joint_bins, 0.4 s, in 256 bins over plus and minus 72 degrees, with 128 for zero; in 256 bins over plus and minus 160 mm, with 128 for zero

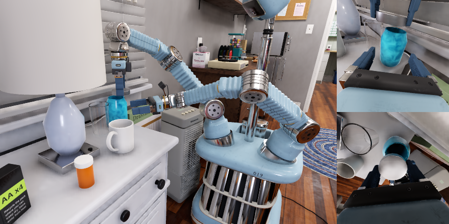R joints 52 22 60 61 -41 105 -135, 473 -455 814, 0 0 -100, -77 -64 0, 72. L joints -43 65 38 87 34 -56 115, 423 -433 731, 72 -69 -10, -69 -72 0, 94. Torso joints 230. Camera 1058 130 1014, -80 -49 -34, -53 85 2

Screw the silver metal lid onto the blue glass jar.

128 128 128 128 128 128 128 168 126 135 126 112 128 136 123 255 128
